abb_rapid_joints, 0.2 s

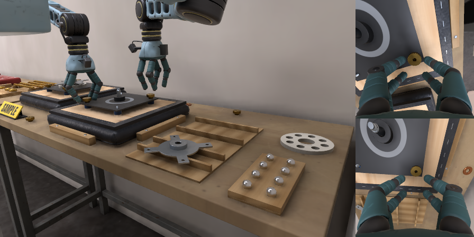R joints 64 39 -77 110 69 -92 62, 426 -116 118, 2 1 -100, 99 10 2, 35, tips 19 -26 131, 19 26 131, -19 26 131, -19 -25 131. L joints 86 32 -112 130 -109 73 -98, 288 70 84, -1 -1 -100, -95 31 0, 34, tips 19 25 131, 19 -25 131, -19 -24 131, -19 24 131. Torso joints 740. Base. Camera -182 -669 255, 76 58 -30, 60 -80 -3
T_ROB_R: MoveAbsJ [63.9,39.4,-76.9,110.0,68.8,-92.2,61.8], vmax, fine, tool0;
T_ROB_R: g_MoveTo 35.4;
T_ROB_R: Set_thumb [18.6,-26.0,131.0];
T_ROB_R: Set_index [18.6,25.5,130.9];
T_ROB_R: Set_middle [-18.6,25.6,131.0];
T_ROB_R: Set_ring [-18.6,-25.4,131.2];
T_ROB_L: MoveAbsJ [85.7,32.3,-112.3,129.5,-108.9,73.3,-97.6], vmax, fine, tool0;
T_ROB_L: g_MoveTo 33.8;
T_ROB_L: Set_thumb [19.1,24.8,130.7];
T_ROB_L: Set_index [18.6,-25.2,131.3];
T_ROB_L: Set_middle [-18.6,-24.1,130.6];
T_ROB_L: Set_ring [-18.6,24.3,131.1];
Set_torso [740.4];
Set_base [0.0,0.0,0.0];

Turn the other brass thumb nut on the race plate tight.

T_ROB_R: MoveAbsJ [63.4,38.9,-77.7,108.5,68.1,-90.8,56.5], vmax, fine, tool0;
T_ROB_R: g_MoveTo 36.2;
T_ROB_R: Set_thumb [18.6,-26.5,131.5];
T_ROB_R: Set_index [18.6,26.2,131.2];
T_ROB_R: Set_middle [-18.6,26.3,131.3];
T_ROB_R: Set_ring [-18.6,-26.0,131.5];
T_ROB_L: g_MoveTo 33.7;
T_ROB_L: Set_thumb [19.0,24.5,130.7];
T_ROB_L: Set_index [18.6,-25.0,131.2];
T_ROB_L: Set_middle [-18.6,-24.0,130.6];
T_ROB_L: Set_ring [-18.6,23.9,130.6];
Set_base [0.0,0.2,0.0];
